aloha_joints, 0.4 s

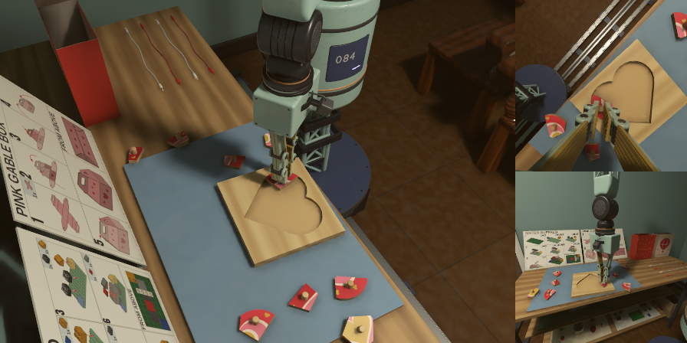R joints 44 41 138 7 1 -85, 403 -354 57, 1 0 -100, 57 -82 1, 10. Torso joints 152. Base. Camera 966 -705 827, -58 30 -76, 46 89 0
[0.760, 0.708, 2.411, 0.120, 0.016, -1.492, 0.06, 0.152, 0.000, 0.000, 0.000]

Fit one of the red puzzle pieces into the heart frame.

[0.760, 0.716, 2.412, 0.135, 0.009, -1.507, 0.12, 0.152, 0.000, 0.000, 0.000]
